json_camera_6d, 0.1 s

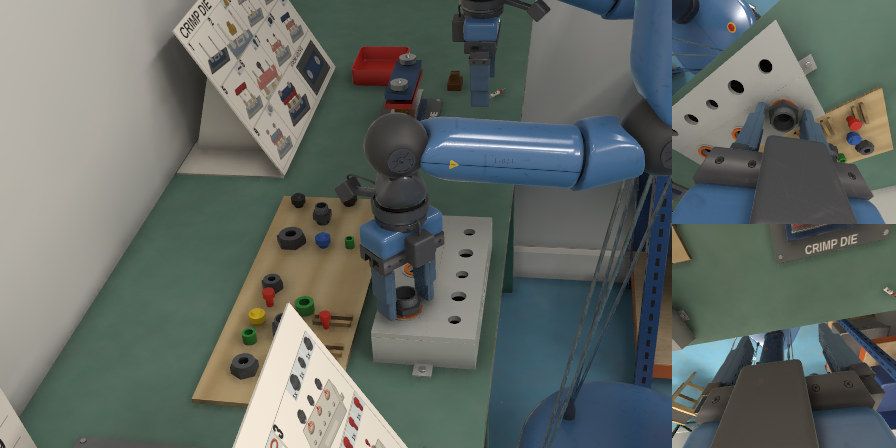R 235 -224 1609, 8 83 55, 21 -56 80, 94. L 89 94 1282, 9 83 56, -81 38 -44, 50. Base. Camera 857, -8 -83 -55
{"right": {"position": [0.235, -0.224, 1.609], "rotation": [-0.975, -0.047, 0.219, 0.207, -0.559, 0.803], "gripper": 0.094}, "left": {"position": [0.089, 0.094, 1.282], "rotation": [0.574, 0.414, -0.706, -0.814, 0.379, -0.439], "gripper": 0.050}, "base": [0.000, 0.000, 0.000]}

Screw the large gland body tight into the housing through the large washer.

{"right": {"position": [0.235, -0.224, 1.609], "rotation": [-0.975, -0.047, 0.219, 0.207, -0.559, 0.803], "gripper": 0.094}, "left": {"position": [0.089, 0.094, 1.282], "rotation": [0.719, 0.334, -0.609, -0.689, 0.452, -0.566], "gripper": 0.050}, "base": [0.000, 0.000, 0.000]}
